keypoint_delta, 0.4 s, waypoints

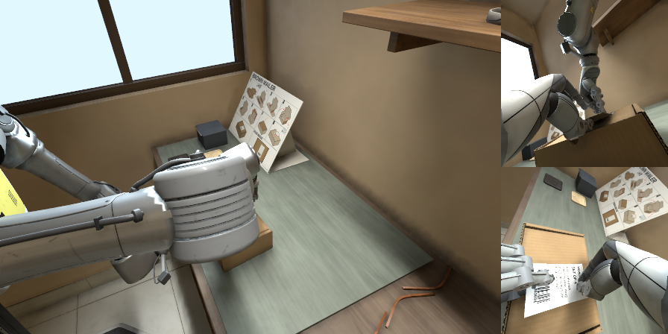R -55 592 619, -2 99 -17, 9 17 98, 0, tips 17 40 133, 19 52 134, 7 47 74, -11 44 66. L -130 580 577, 73 46 50, -29 88 -39, 12, tips 15 -31 133, 17 -71 135, 7 -47 74, -11 -45 67. Base. Camera 690, -3 58 82, 100 6 0

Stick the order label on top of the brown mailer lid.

R500505499499500498499500498t500504499i500501500m500500500r500500500 L499501500496514493505486505t498516501i500499500m500501505r501502504 B500500500
